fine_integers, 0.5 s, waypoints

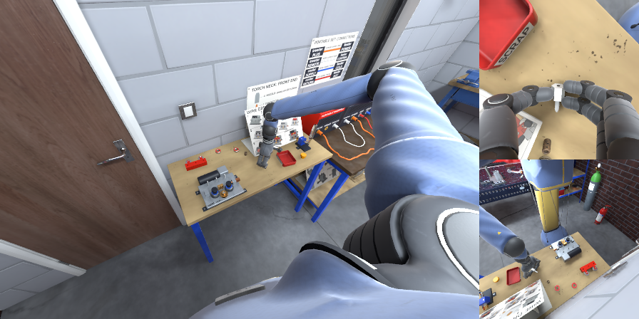R 718 -507 15, 0 0 -100, -57 82 0, 13, tips 0 -20 159, 15 16 160, -15 16 161. Base. Camera 130 -45 811, 62 -30 -72, -44 -90 0
71827,-50721,1485,9312,-29967,12,1329,0,-2014,15895,1517,1568,16043,-1517,1561,16057,0,0,0

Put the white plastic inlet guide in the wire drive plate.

71292,-46165,5905,6089,-30768,82,0,0,-495,15054,1517,347,15402,-1517,238,15405,0,-10,0
